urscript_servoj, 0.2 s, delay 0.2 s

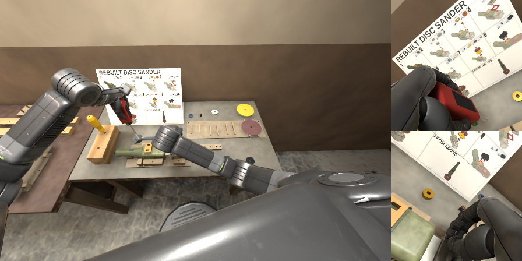R joints 26 5 -50 107 -11 -104 61, 419 -15 82, 0 0 -100, 97 -26 0, 0, tips 15 39 125, 24 53 125, 6 55 125, -10 41 64, -21 39 58. L joints 62 36 -54 106 45 -86 44, 521 136 231, 0 0 -100, -98 19 0, 36, tips 15 -20 124, 21 -71 126, 4 -71 125, -12 -69 120, -28 -67 109. Torso joints 357. Base. Head -17 53. Camera 66 -21 640, 56 -18 -81, -30 -95 0
servoj([0.4554, 0.0815, -0.8727, 1.8728, -0.1889, -1.8120, 1.0585]) # right
rq_move(254) # right
set_thumb([0.015, 0.039, 0.125]) # right
set_index([0.024, 0.053, 0.125]) # right
set_middle([0.006, 0.055, 0.125]) # right
set_ring([-0.010, 0.041, 0.064]) # right
set_little([-0.021, 0.039, 0.058]) # right
servoj([1.0837, 0.6289, -0.9504, 1.8500, 0.7863, -1.5020, 0.7611]) # left
rq_move(160) # left
set_thumb([0.015, -0.020, 0.124]) # left
set_index([0.021, -0.071, 0.126]) # left
set_middle([0.004, -0.071, 0.125]) # left
set_ring([-0.012, -0.069, 0.120]) # left
set_little([-0.028, -0.067, 0.109]) # left
set_torso([0.357])
set_base([0.000, 0.000, 0.0000])
set_head([-0.3036, 0.9335])

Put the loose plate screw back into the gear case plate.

servoj([0.4494, 0.0855, -0.8742, 1.8714, -0.1909, -1.8040, 1.0615]) # right
rq_move(255) # right
set_thumb([0.015, 0.041, 0.124]) # right
set_index([0.023, 0.051, 0.124]) # right
set_middle([0.006, 0.054, 0.125]) # right
set_little([-0.021, 0.039, 0.057]) # right
servoj([1.0856, 0.6285, -0.9499, 1.8506, 0.7873, -1.5045, 0.7611]) # left
rq_move(199) # left
set_thumb([0.017, -0.057, 0.111]) # left
set_index([0.020, -0.051, 0.120]) # left
set_middle([0.004, -0.061, 0.122]) # left
set_ring([-0.011, -0.061, 0.118]) # left
set_base([0.000, 0.000, 0.0004])
